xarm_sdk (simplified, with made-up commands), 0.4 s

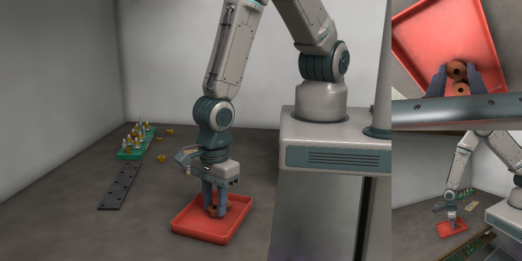R 308 360 826, 0 -1 -100, 84 -54 1, 31. Base. Camera 169 1090 1252, 23 -92 -31, -97 -23 -3
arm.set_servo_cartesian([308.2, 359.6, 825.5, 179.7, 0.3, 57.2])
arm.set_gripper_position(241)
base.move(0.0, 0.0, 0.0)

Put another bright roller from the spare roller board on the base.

arm.set_servo_cartesian([307.9, 360.1, 819.8, 179.7, 0.3, 57.1])
arm.set_gripper_position(357)
